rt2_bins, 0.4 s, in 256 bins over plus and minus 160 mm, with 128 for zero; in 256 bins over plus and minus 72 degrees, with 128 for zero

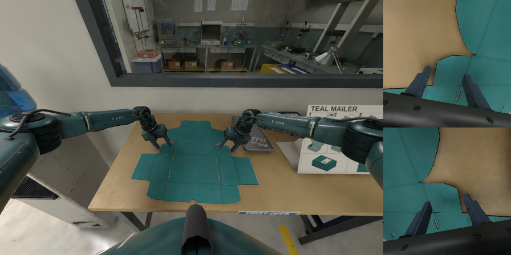R 554 -166 25, 0 33 -95, -2 -95 -33, 60. L 561 162 24, -1 -32 -95, -1 -95 32, 60. Base. Head 2 40. Camera 114 2 526, 77 2 -64, 3 -100 0

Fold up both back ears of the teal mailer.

0 128 138 128 128 128 128 117 128 118 129 128 128 128 117 128 128 128 128 128
